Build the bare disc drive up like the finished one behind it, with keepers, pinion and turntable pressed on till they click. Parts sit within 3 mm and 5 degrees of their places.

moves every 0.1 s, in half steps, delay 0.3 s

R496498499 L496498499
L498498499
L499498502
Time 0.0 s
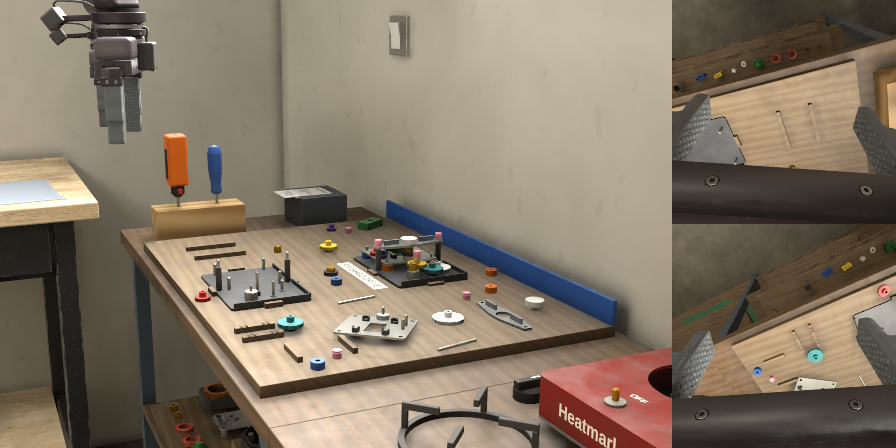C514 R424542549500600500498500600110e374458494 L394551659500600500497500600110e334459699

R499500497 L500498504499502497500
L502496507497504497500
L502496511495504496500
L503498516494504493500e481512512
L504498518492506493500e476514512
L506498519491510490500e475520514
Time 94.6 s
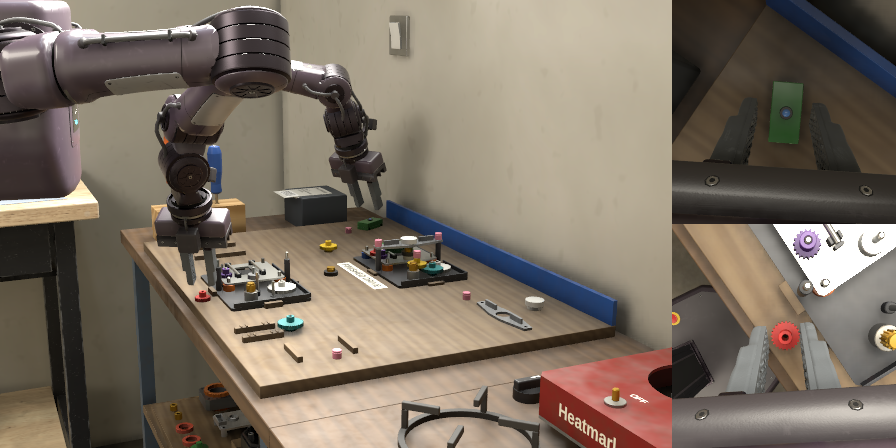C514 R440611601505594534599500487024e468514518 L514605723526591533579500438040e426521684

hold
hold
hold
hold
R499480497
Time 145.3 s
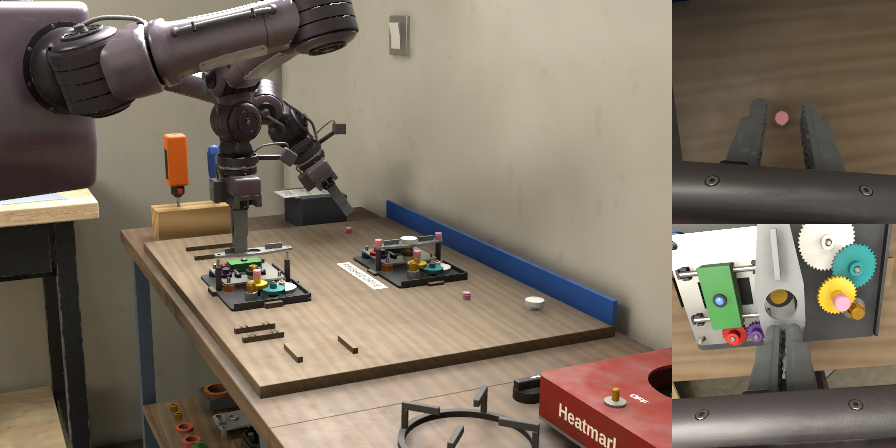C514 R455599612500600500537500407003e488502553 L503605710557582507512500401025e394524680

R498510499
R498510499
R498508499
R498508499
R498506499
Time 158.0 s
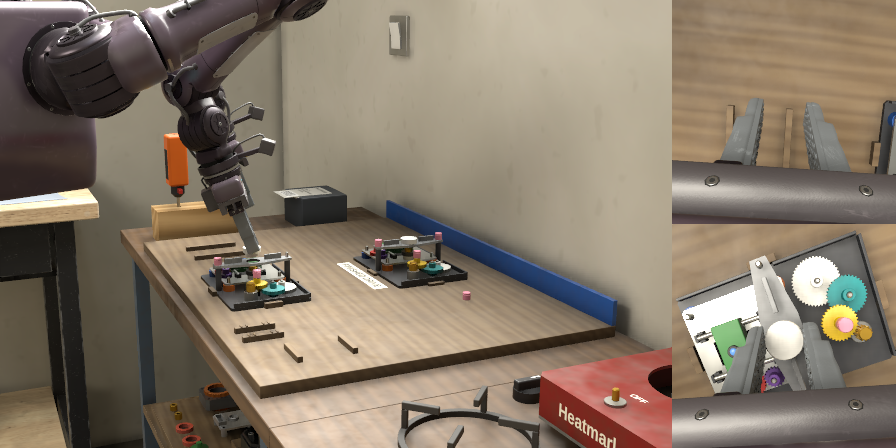C514 R460599615534594504512500401028e479491572 L452593672532594512536500407031e367508698

hold
hold
R501500496 L501500498
L501500496
R501500498
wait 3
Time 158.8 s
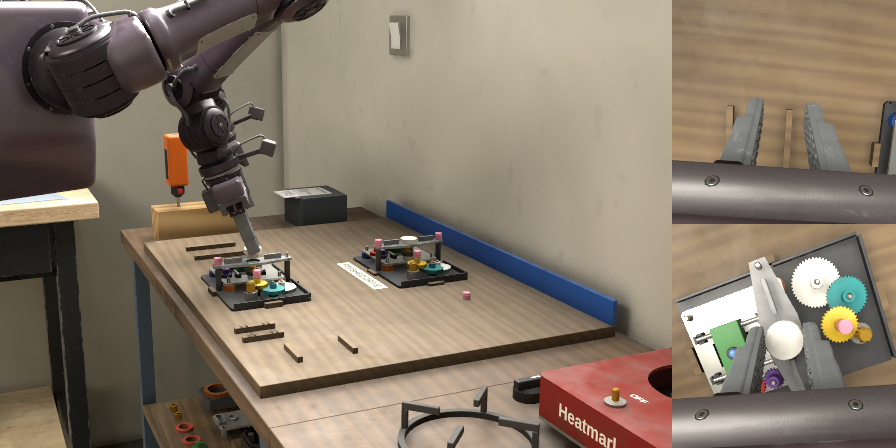C514 R461599615534594504512500401028e479491571 L453593672532594512536500407031e367509698

R498502499
R500506500
R500506500
R498506499
R498508499
R498508499
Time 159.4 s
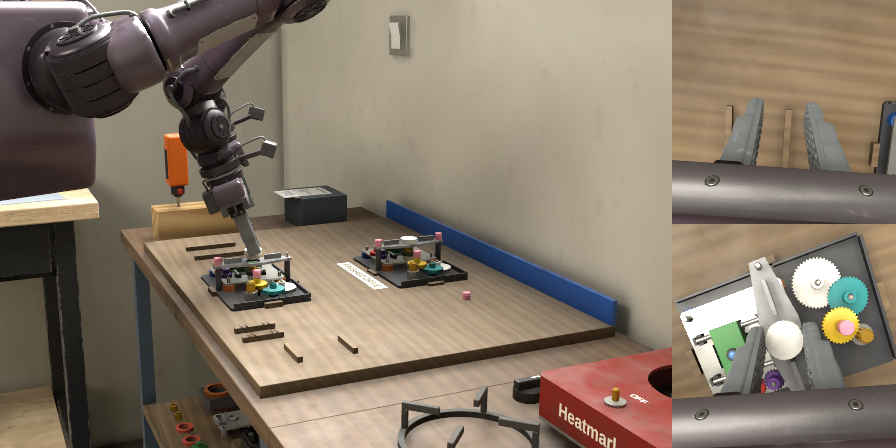C514 R461600615534594504512500401028e480492572 L453593672532594512536500407031e367509698

R499508497
R499506497
R498502499
R498500499
hold
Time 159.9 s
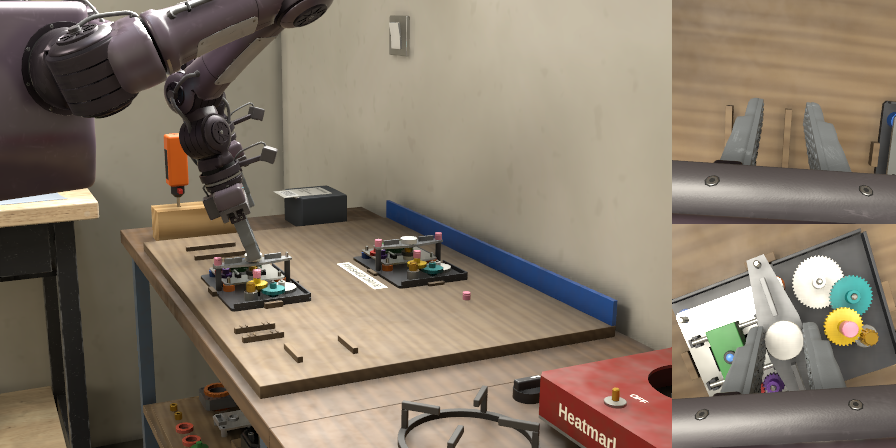C514 R461603615534594504512500401028e480493573 L453593672532594512536500407031e367509698

hold
R498500499500500500510
R498500499500500500508
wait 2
R499500497
hold
R499490497
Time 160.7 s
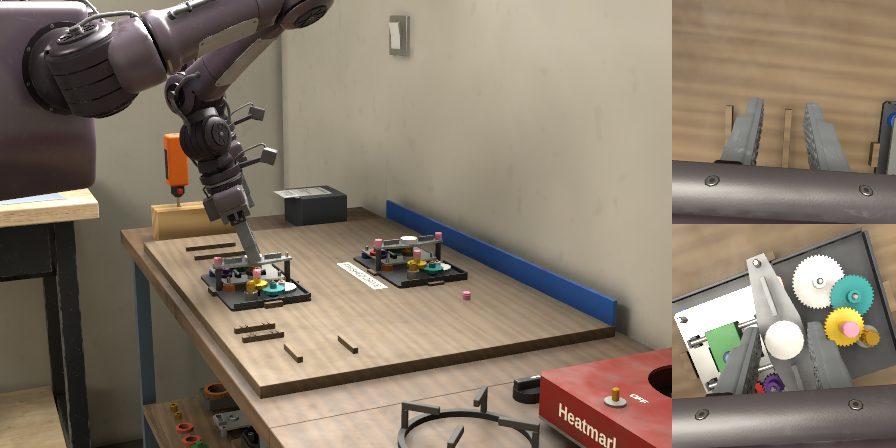C514 R461603615534594504512500401038e480493573 L453593672532594512536500407031e367509698

R503470499
R521462495500498500500
R551472489499494502500
R582488482499490502489
R606502480501484503500e529524395
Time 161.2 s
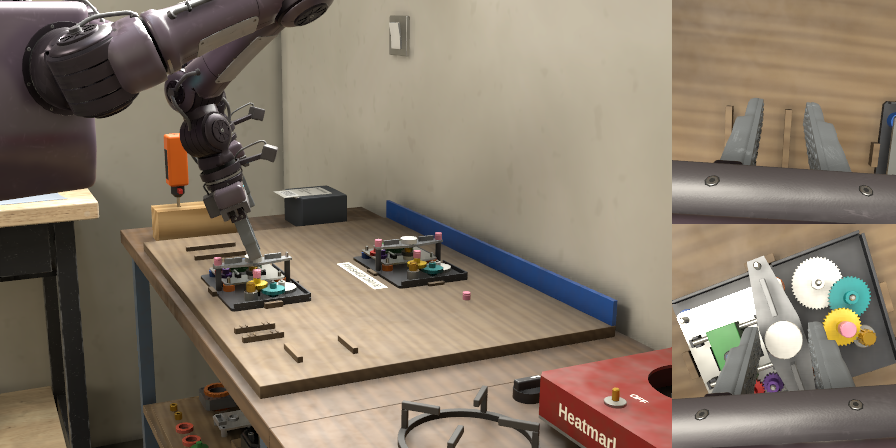C514 R461600615534594504512500401036e480492571 L453593672532594512536500407031e367509698

R617512480500480504500e530552385
R620514477499478504500e522564391
R618514476499476502500e510564410
R615512477499474502500e503556429
R617512480499474502500e499542451
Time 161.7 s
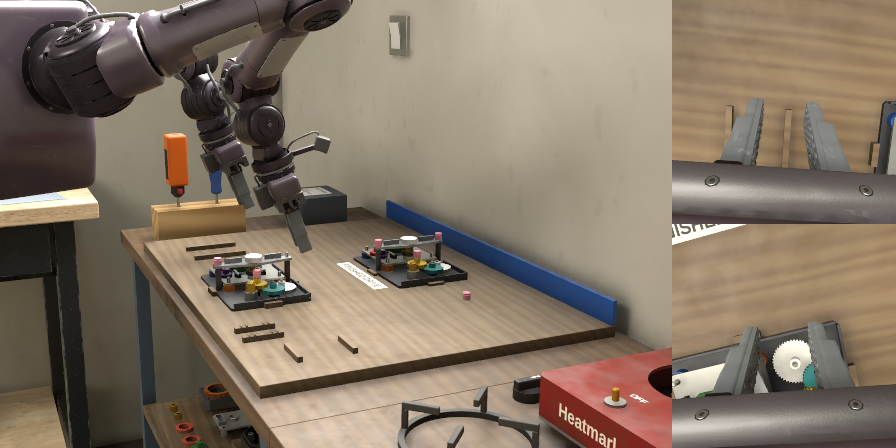C514 R489599610530595508526500403026e487499540 L453593672532594512536500407031e367509698

R617512480499474502500e499530474
R615512479499476502500e502524494
R615512479497478501500e505512515
R605510482497480501500e507504528
R589508484500486500500e507502537
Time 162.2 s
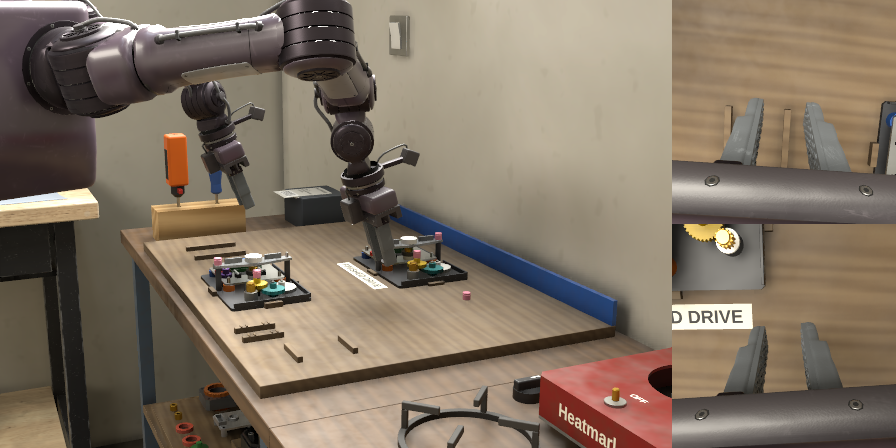C514 R522603603524596514548500412025e487510527 L453593672532594512536500407031e367508698

R566504489500492500500e506504534
R541500492498494499500
R521500495
R505498498501500498500
hold
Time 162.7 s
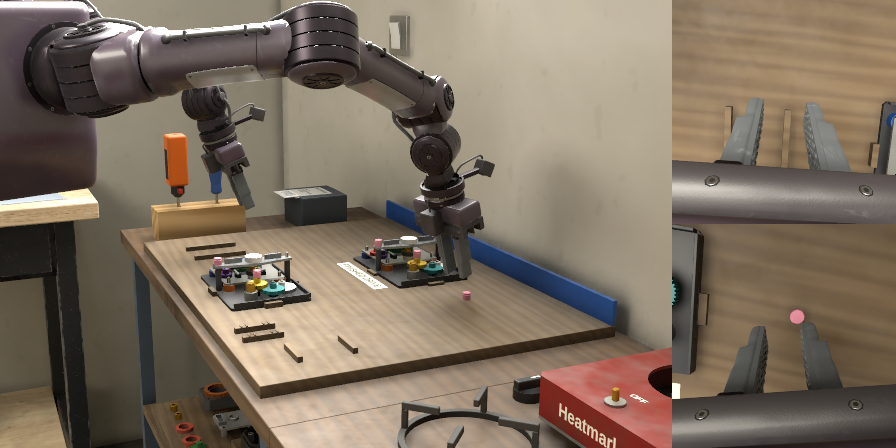C514 R546606599520597516559501419025e489511533 L453593672532594512536500407031e367509698

hold
hold
R497498501
R497500501
R496512500
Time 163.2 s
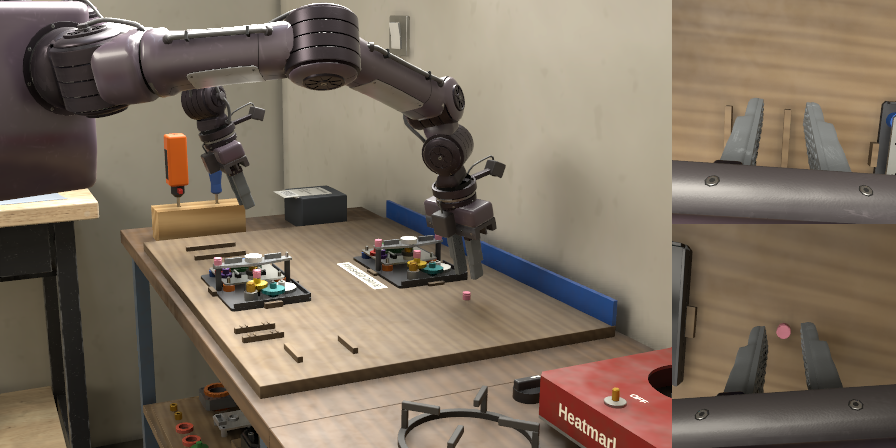C514 R549606598521597516560500420025e489511534 L453593672532594512536500407031e367508698

R496524499
R496532499500498500500
R497534501500498500475
R496526499
R496514500
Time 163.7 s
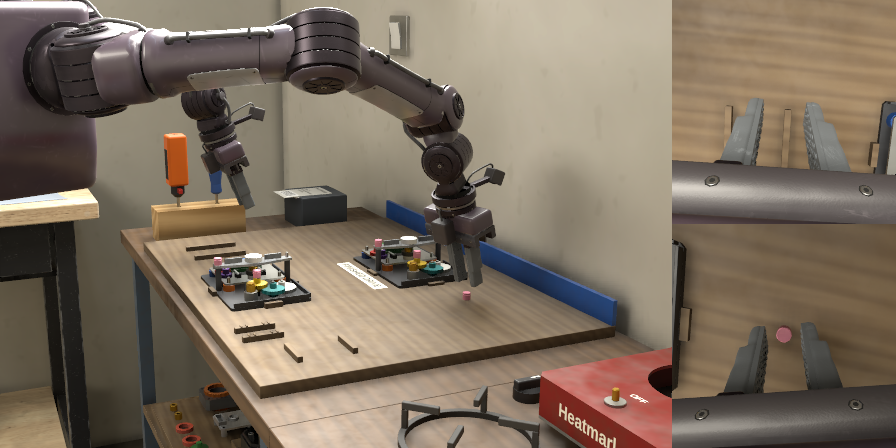C514 R549611599520597516560500420025e489514535 L453593672532594512536500407031e367508698

R498506499
R498500499
hold
hold
hold
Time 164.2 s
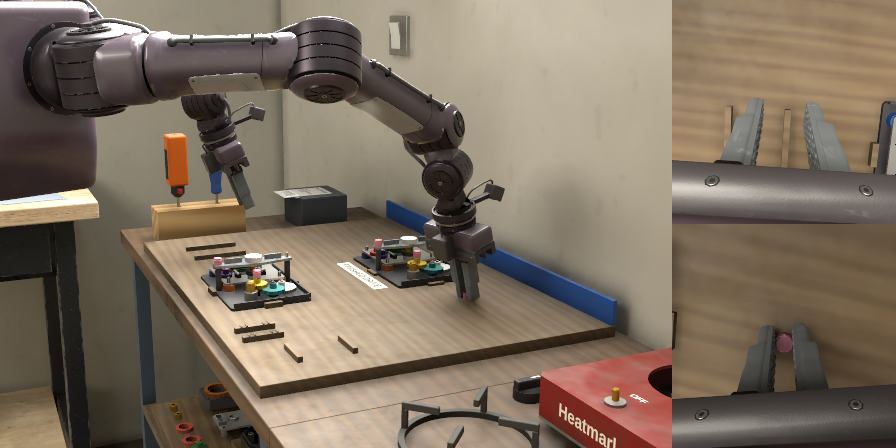C514 R549616598520597516560500420012e490516537 L453593672532594512536500407031e367508698

hold
hold
R496496500
hold
R496496500
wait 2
R493480502
R482464504
R451462511
R418470520
R393474528
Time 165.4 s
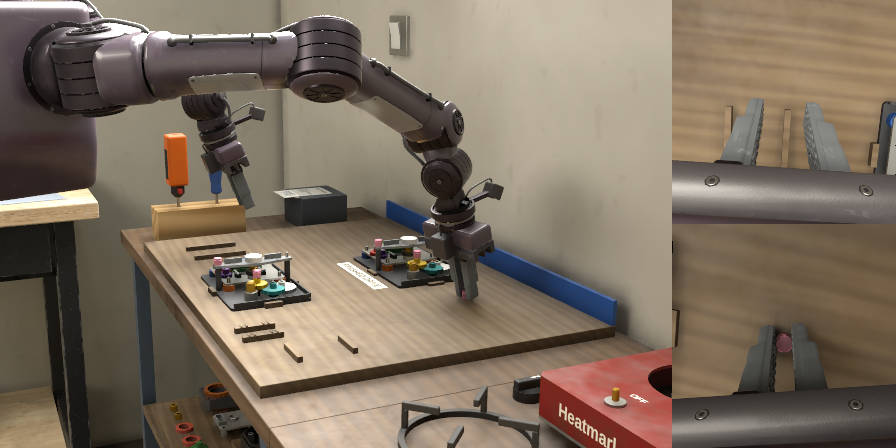C514 R548613599520597516560500420012e489514535 L453593672532594512536500407031e367508698

R384476531
R381476532e499488502
R380476534e501486513
R378478533e503488525
R379478531e504486534
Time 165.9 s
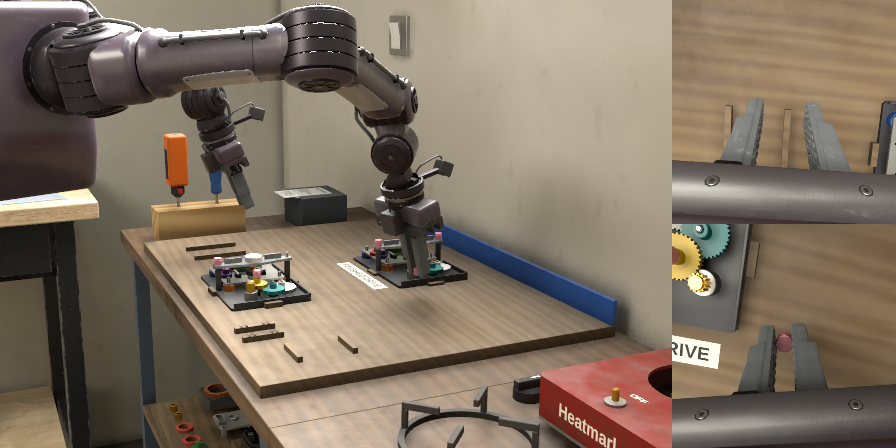C514 R523605606521597516560500420012e488511528 L453593672532594512536500407031e367508698

R381476532e505484544
R384476531e504484557
R393480528
R410484524
R441494514
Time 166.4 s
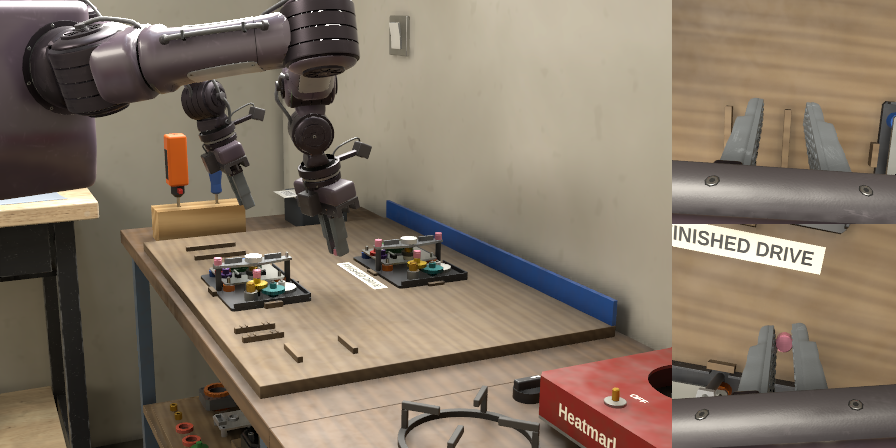C514 R493600614521597516560500420012e488507534 L453593672532594512536500407031e368509698

R469502508
R487508501
R496508499
R499506497
R498504499
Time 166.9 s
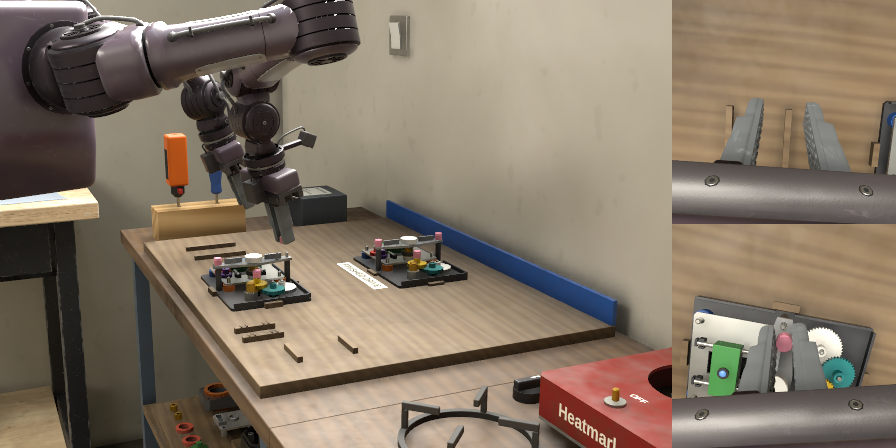C514 R473597620521597515560500420012e489505547 L453593672532594512536500407031e368508698

hold
hold
hold
R500498500
R503500503
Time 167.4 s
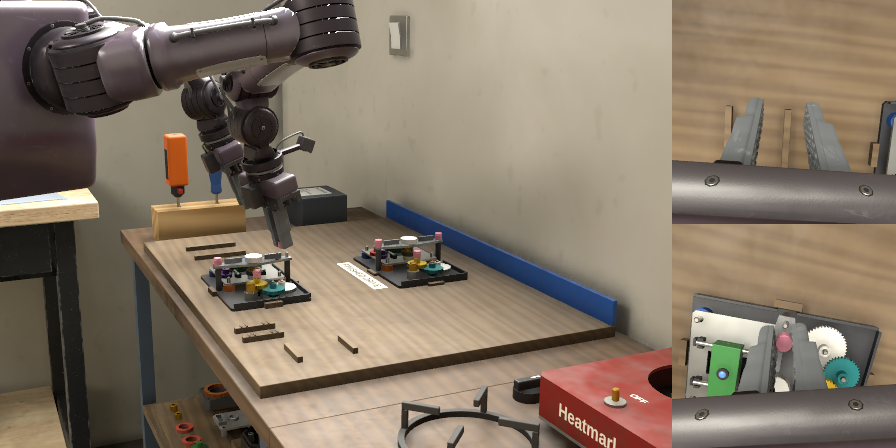C514 R473599620520597516560500420012e489506547 L453593672532594512536500407031e368508698

R505500504
R505500504
R505500504
R504502501
R500502500
R498504499
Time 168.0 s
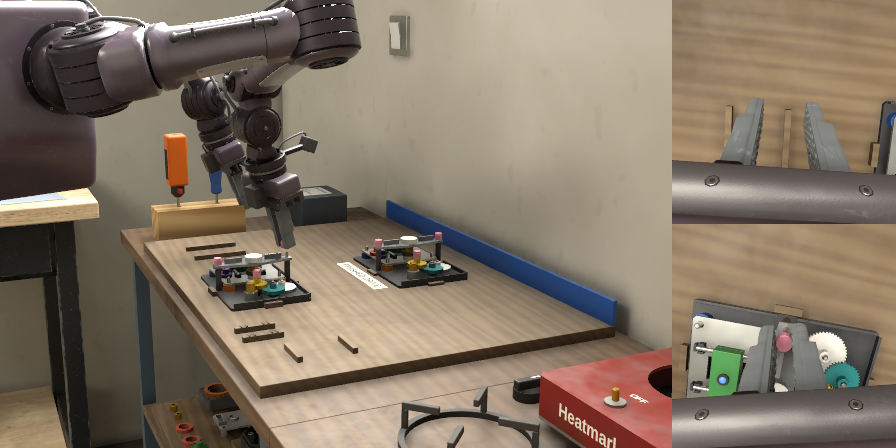C514 R474599621520597516560500420012e489506548 L453593672532594512536500407031e367508698

R498506499
R498506499
R498506499
R496506499
R496508499
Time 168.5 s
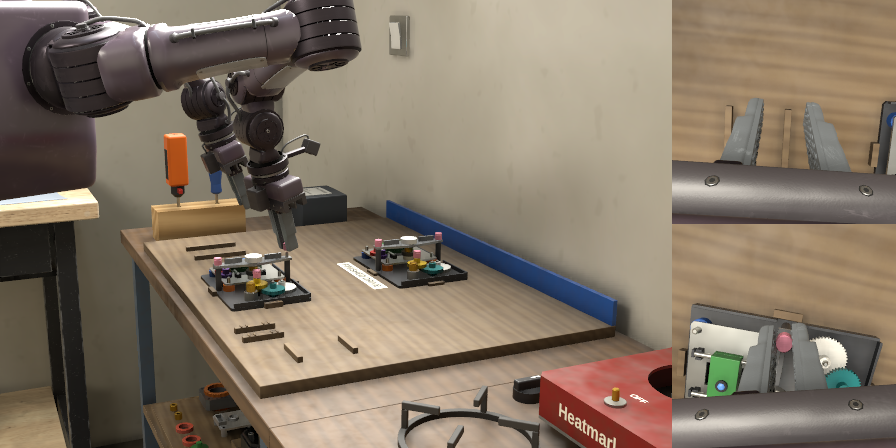C514 R475601621520597516560500420012e489507548 L453593672532594512536500407031e367508698

R498512499
hold
hold
hold
R498500499
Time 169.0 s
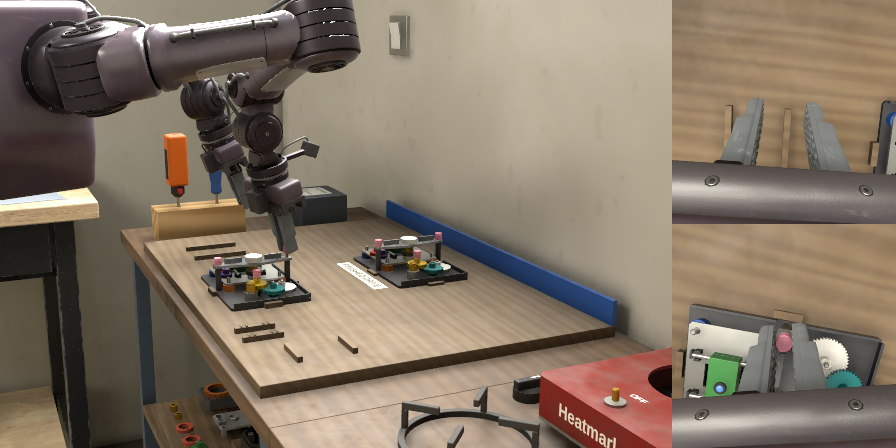C514 R475602621521597516560500420012e489508548 L452593672533594512536500407031e368509698

hold
R498504499
R498512499
R498520499
R498524499
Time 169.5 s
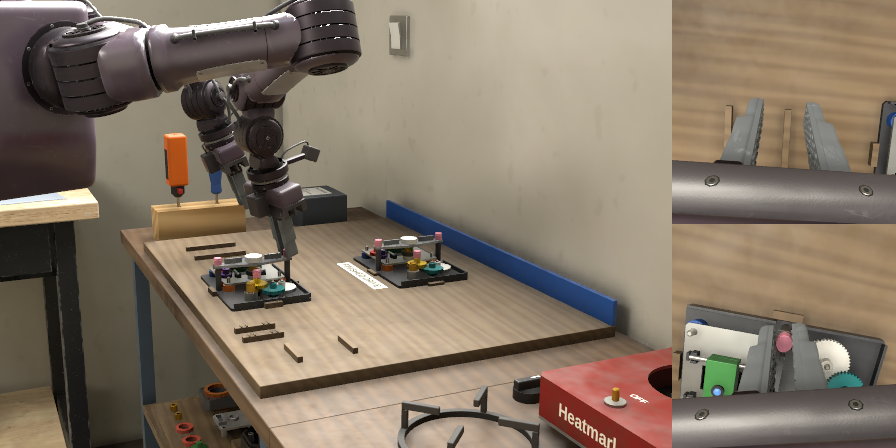C514 R475603621521597516560500420012e489508548 L453593672532594512536500407031e368508698

R498528499
R496530499
hold
hold
R498520499
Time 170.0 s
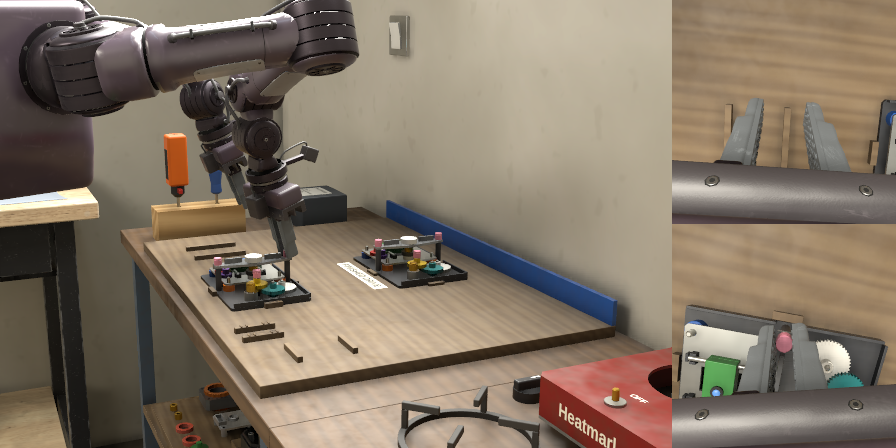C514 R475603621522596516560500420012e489509549 L452593672533594512536500407031e368509698

R498506499e499496504
R498498499
hold
hold
hold
hold
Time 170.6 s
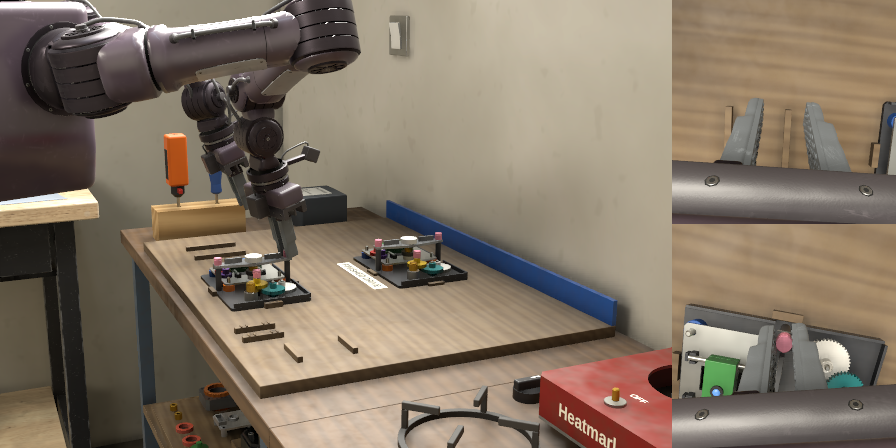C514 R475603621520597515560500420012e489508549 L453593672532594512536500407031e367509698

R497498501500500500510
R497498501500500500507
hold
hold
R498498499
hold
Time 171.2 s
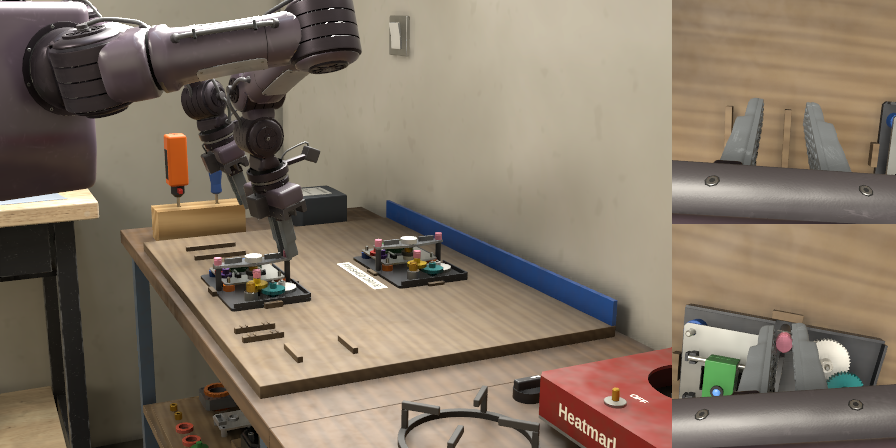C514 R475603621520597515560500420022e489508549 L453593672532594512536500407031e367509698

R497488497
R495468496
R482444487499502502500
R459420472497500503500e486440486
R450414464494500504540e480422486
R453424467494500504540e478430485
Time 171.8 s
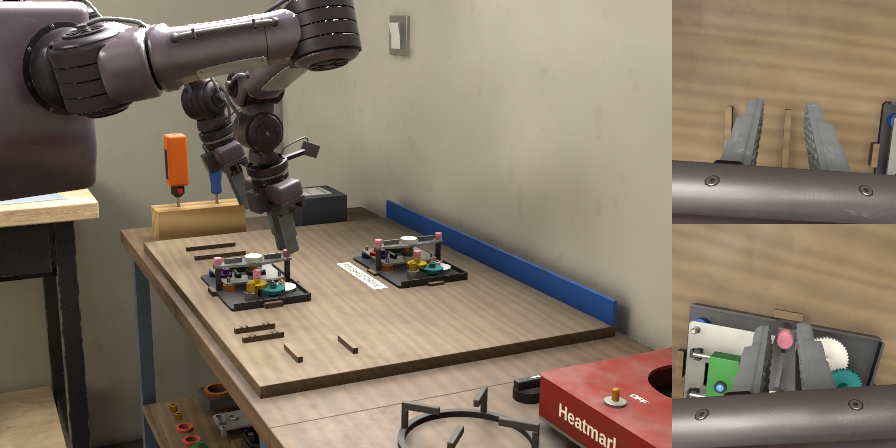C514 R474598620520597515560500420019e489505547 L453593672532594512536500407031e367509698

R462444475497500503540e480446486
R477464483497500501540e482460491
R489482489497500501540e491478496
R495494496499500502540e496492499
R496498499500500500540e499498502
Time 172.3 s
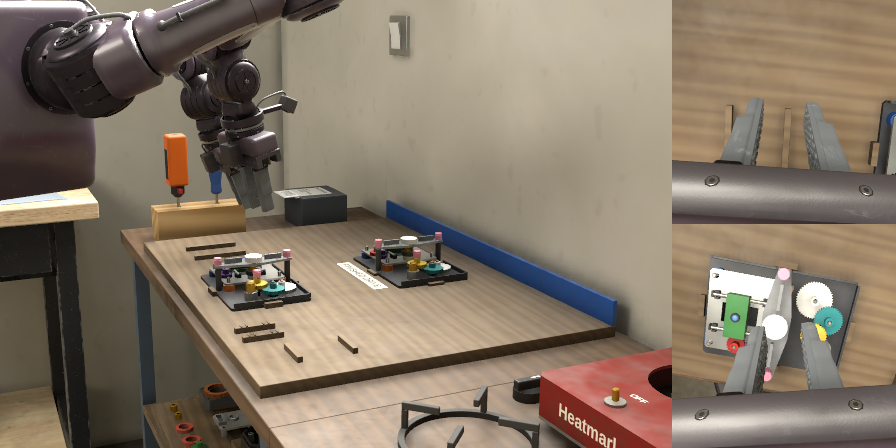C514 R463579613517598513560500420040e483487542 L452593672532594512536500407031e367509698

R496498499500500500540
R498498499500500500528
hold
hold
hold
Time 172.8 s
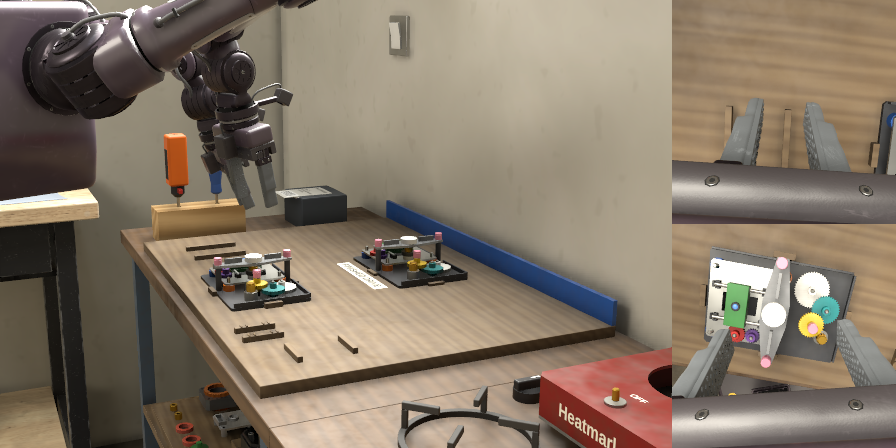C514 R462578612517598512560500420093e482486542 L453593672532594512536500407031e368509698

hold
hold
R497500501
hold
hold
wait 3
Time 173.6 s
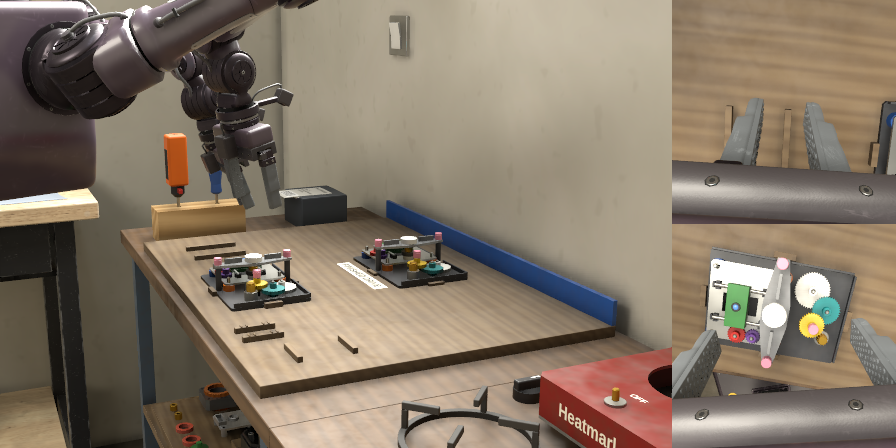C514 R463578612517598512560500420100e482486542 L453593672532594512536500407031e367509698

hold
hold
hold
hold
hold
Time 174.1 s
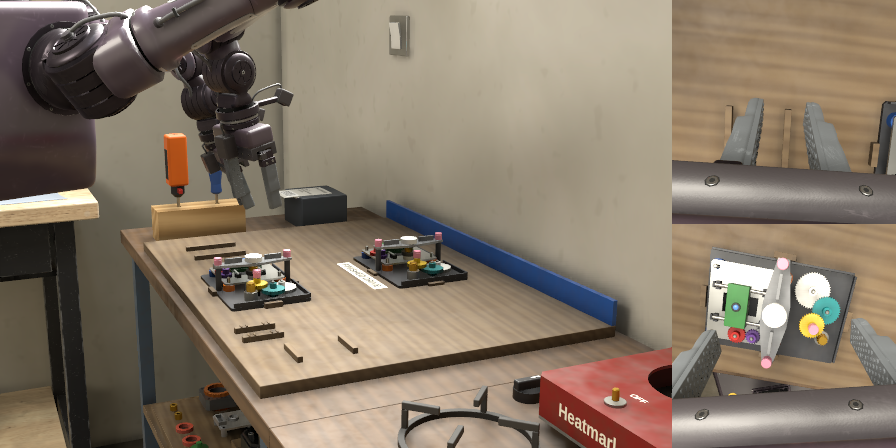C514 R463578612517598512560500420100e482486542 L453593672532594512536500407031e367509698

hold
hold
hold
hold
hold
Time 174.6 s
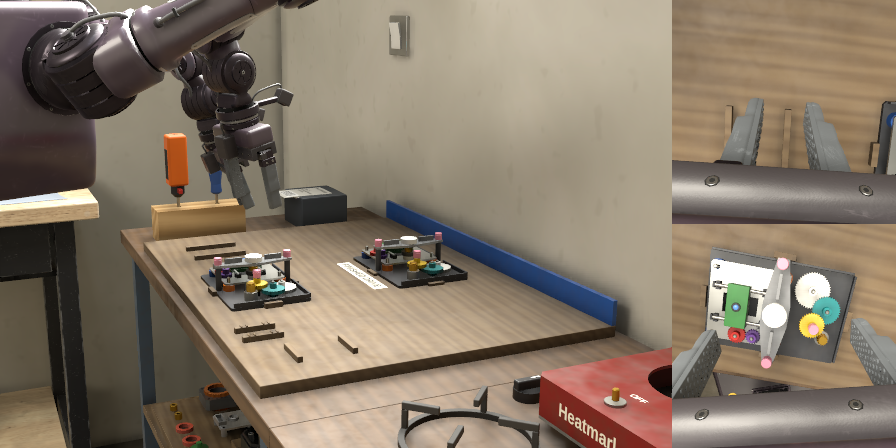C514 R463578612517598512560500420100e482486542 L453593672532594512536500407031e367509698

done
